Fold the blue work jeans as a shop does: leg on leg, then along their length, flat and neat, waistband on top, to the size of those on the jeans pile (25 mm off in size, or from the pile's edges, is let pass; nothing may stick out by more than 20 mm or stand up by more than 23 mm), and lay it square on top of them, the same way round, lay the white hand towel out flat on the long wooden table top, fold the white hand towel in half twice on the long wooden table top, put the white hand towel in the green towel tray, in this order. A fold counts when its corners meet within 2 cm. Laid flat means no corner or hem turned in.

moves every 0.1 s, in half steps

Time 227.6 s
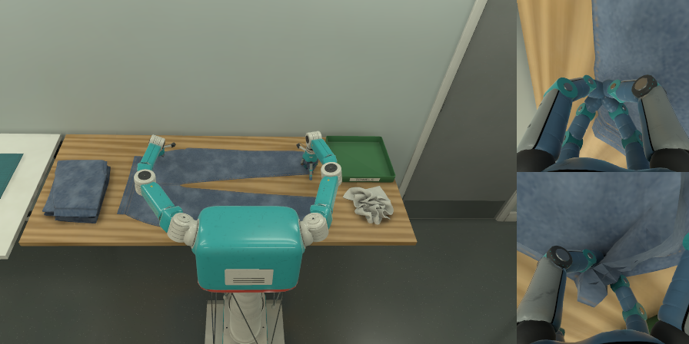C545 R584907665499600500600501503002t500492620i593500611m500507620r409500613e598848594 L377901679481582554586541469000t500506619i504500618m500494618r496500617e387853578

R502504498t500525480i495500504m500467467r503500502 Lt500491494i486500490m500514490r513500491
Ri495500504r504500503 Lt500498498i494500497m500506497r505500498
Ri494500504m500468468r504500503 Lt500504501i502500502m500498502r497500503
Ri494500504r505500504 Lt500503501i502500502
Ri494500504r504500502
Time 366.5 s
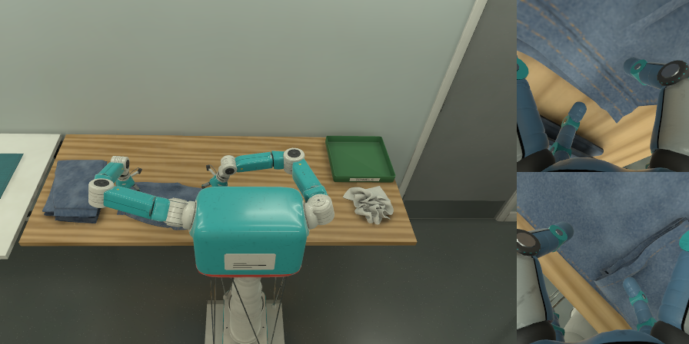C545 R461879587463593499593537503066t500458623i596500609m500537622r408500612e552826592 L356897597500600500600500503055t500534623i595500609m500465624r404500609e358817530

R561476506499500488500t500510499i499500501m500488498r497500497 L500504498
R567480509501500488500t500500501i501500499m500506501 L500504498
R573480510501500488500 L500504500
R579482510499500488500i502500498 L500502500
R584484511499500488500t500498500 L500502498
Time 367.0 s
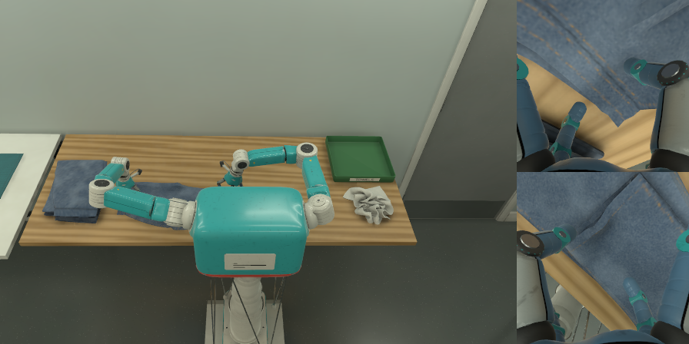C545 R480874590473596499596527502069t500459624i595500610m500541623r408500613e566820594 L356899597500600500600500503055t500534623i595500609m500465624r404500609e358818530

R586486513501500490500 L500502498
R588488511501500490500i502500498e570478501 L500504500
R589490509499500488500 L500504500
R587490507499500488500 L500502500
R585490507501500488500
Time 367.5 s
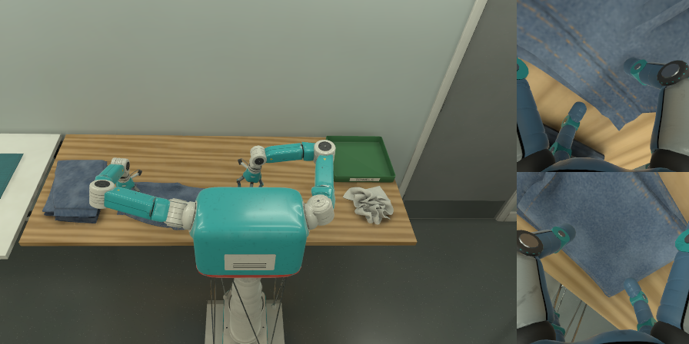C545 R504872593482598499598518503070t500458623i595500610m500542623r408500613e585815594 L356900598500600500600500503055t500534623i595500609m500465624r404500609e358820530

R583494503501500490500 L500502498
R581498502499500492500 L500504498
R579498502499500494500 L500504498
R577498502499500494500
R576496500499500494500 L500502498
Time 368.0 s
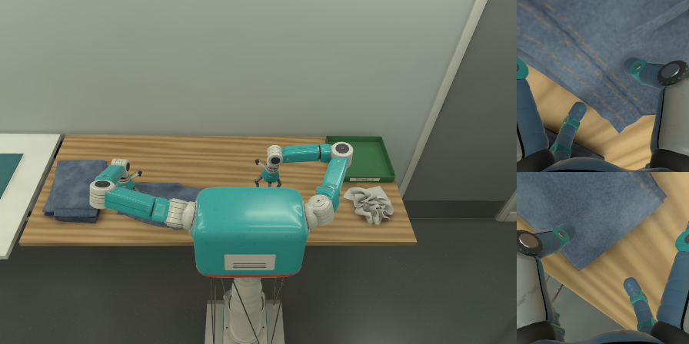C545 R526872594489599500599511502070t500458623i595500610m500542623r408500613e603813589 L356901597500600500600500503055t500534623i595500609m500465624r404500609e358820530

R578496500 L500502500
R578498500500500496500 L500502500
R576500500499500494500e561484464 L500500498
R576498500499500494500 L498502498
R577498502502500496500 L498502498
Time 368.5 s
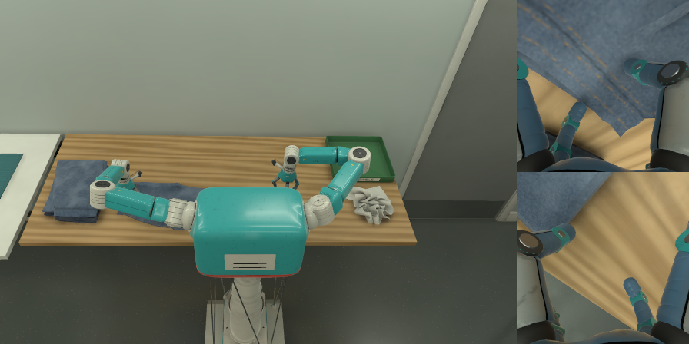C545 R547872594493600500600507502070t500458623i595500610m500542623r408500613e620810579 L356903598500600500600500503055t500534623i595500609m500465624r404500609e358821531

R577500502500500496500 L500502498
R577498502499500494500
R576498500 L500502498
R576500500502500496500 L500502498
R574500500499500494500 L500502498
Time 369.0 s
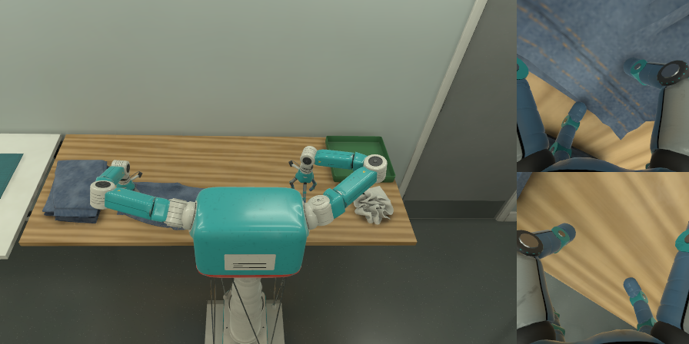C545 R568873595497600500600503502070t500458623i595500610m500542623r408500613e634808565 L356904597500600500600500503055t500534623i595500609m500465624r404500609e358821531

R566500501
R557500502500500496500 L500500500
R546500501 L500500500
R532498501e512486479
R520498500500500498500e509490487
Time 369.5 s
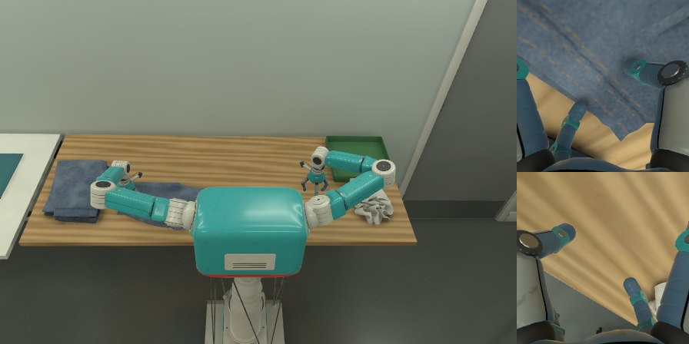C545 R581873595499600500600501503070t500458623i595500610m500542623r408500613e640806556 L356904598500600500600500503055t500534623i595500609m500465624r404500609e358822531

R510498499
L502500498
hold
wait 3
L500500498
L500504498
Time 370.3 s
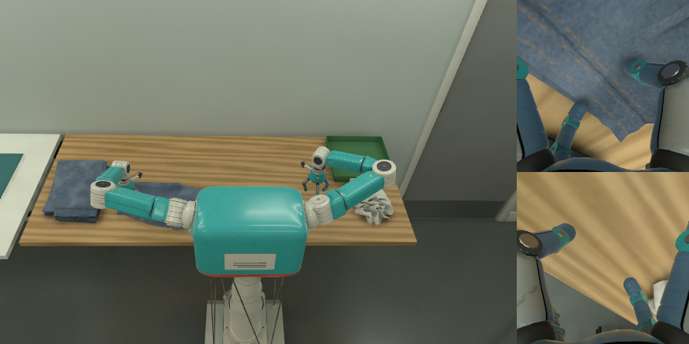C545 R582873595500600499600500503070t500458623i595500610m500542623r408500613e640805555 L356904597500600500600500503055t500534623i595500609m500465624r404500609e358821531

L500506500
L500506500
L500506498
L500506498
L500504498
